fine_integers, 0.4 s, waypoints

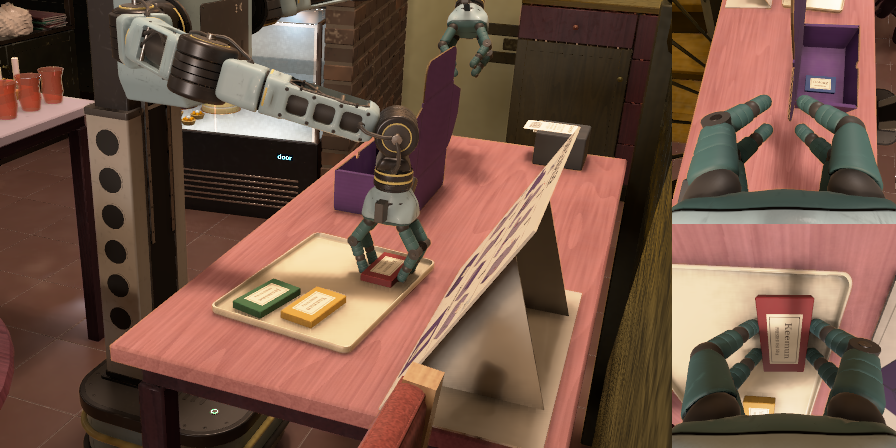R 584 -333 799, 0 0 -100, 100 -6 0, 49, tips 19 -32 130, 19 33 131, -19 33 131, -19 -33 131. L 564 186 1018, 14 -63 -76, -99 -11 -9, 25, tips 19 21 131, 19 -21 131, -19 -21 131, -19 21 131. Base. Camera 923 -1469 1366, -33 86 -39, 93 37 3
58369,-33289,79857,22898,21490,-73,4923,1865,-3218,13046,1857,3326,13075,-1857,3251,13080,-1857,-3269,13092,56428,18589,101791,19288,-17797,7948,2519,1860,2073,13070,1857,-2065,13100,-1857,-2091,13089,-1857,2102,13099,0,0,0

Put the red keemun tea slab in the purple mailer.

58066,-32966,85137,20242,24006,-62,3440,1866,-2900,13090,1857,2671,12999,-1857,2618,12995,-1857,-2655,13005,56461,18552,101782,19296,-17801,7933,2663,1861,2143,13073,1857,-2128,13088,-1857,-2058,13098,-1857,2127,13118,-30,14,0
